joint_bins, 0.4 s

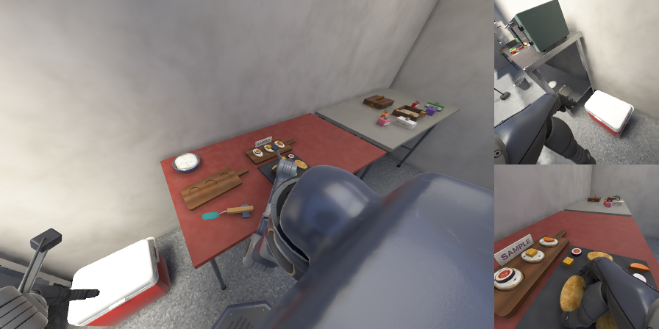R joints 25 20 45 91 -11 -55 46, 345 -654 24, 56 -17 -81, -29 -96 0, 50, tips 15 2 124, 15 90 125, 6 44 74, -10 40 66, -21 39 60. L joints 37 89 -91 125 51 -102 132, 433 130 173, 18 -21 -96, -73 -68 1, 96, tips 15 12 123, 21 -106 124, 4 -106 125, -13 -107 122, -28 -104 102. Torso joints 496. Base. Head -51 43. Camera 85 -65 623, 46 -57 -68, -78 -63 0

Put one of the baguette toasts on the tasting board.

128 128 128 128 128 128 128 88 128 135 128 128 122 128 127 128 125 128 128 126 128 128 126 128 128 128 128 128 128 128 255 128 128 128 128 128 128 128 128 128 128 128 128 128 128 128 128 128 128 128 128 128
